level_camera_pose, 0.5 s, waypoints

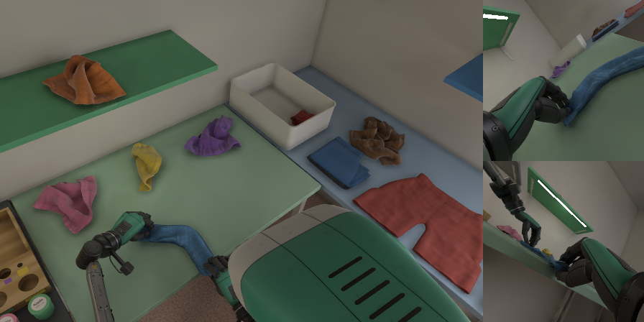R -7 1004 507, -54 44 72, -26 -90 36, 11, tips 16 33 125, 21 58 126, 4 59 125, -13 58 122, -28 60 109. L -206 993 620, 27 86 44, -44 51 -73, 5, tips 15 -37 125, 21 -57 126, 4 -57 126, -13 -57 122, -28 -60 109. Base. Camera 1015, 6 72 69, 100 -9 0
R498751377446544572474410536011t500500500i500500500m500500500r500500500l500500500 L448748405527586544456551427005t500500500i500500500m500500500r500500500l500500500 B500500500

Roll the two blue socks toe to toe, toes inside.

R498751376447545572473411536000t499510500i500490499m500490500r500489500l500491500 L448749405527586543456551426010t500504501
